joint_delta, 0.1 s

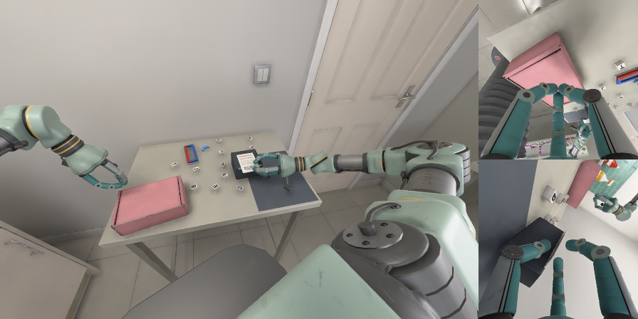R joints 38 86 -72 101 3 42 41, 459 -357 940, 61 76 -22, 15 17 97, 29, tips 0 -22 147, 19 11 147, -19 11 147. L joints 96 22 -96 61 -95 102 -5, 597 105 998, -14 -31 -94, 98 -19 -8, 3, tips 0 9 147, 8 -4 147, -8 -5 147. Torso joints 363. Base. Camera 97 -46 1405, 63 -39 -67, -53 -85 0

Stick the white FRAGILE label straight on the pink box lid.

R500500500500500500500494t500504500i496497500m504498500 L500500500500500500500501t500500500i500500500m500500500 B500500500
